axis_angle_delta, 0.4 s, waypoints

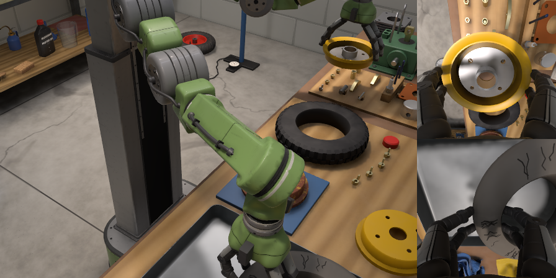R 575 -460 912, -2 0 -100, 100 -2 -2, 44, tips 18 -27 145, 18 33 146, -18 33 146, -18 -27 146. L 423 354 972, -1 0 -100, 100 -1 -1, 126, tips 18 82 141, 18 -83 141, -18 -83 141, -18 82 141. Base. Camera 770 -876 1566, -45 65 -61, 82 57 0

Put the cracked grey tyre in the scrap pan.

right position: 0.0 -0.1 -2.0; rotation: -0.01 -1.00 -0.09 1.3; gripper: 3.0; thumb: 0.0 4.1 -2.3; index: 0.0 -6.0 -3.8; middle: 0.0 -5.9 -3.8; ring: 0.0 5.6 -3.8
left position: -0.1 0.0 0.2; rotation: 0.37 -0.93 0.02 0.1; thumb: -0.3 -3.1 0.8; index: 0.2 4.0 0.9; middle: 0.2 5.1 0.9; ring: 0.2 -4.9 0.9
